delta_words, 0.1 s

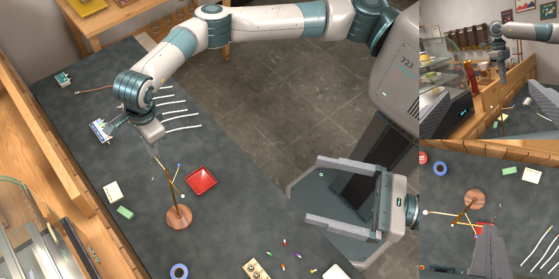R -177 836 503, 0 100 0, -61 -1 79, 0. L 207 687 316, -95 7 31, 31 0 95, 128. Camera 1221, -2 84 54, 100 3 0

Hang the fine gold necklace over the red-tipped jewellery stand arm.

R right 10 down 5 near 13 tipaway 0 L right 0 tipaway 0
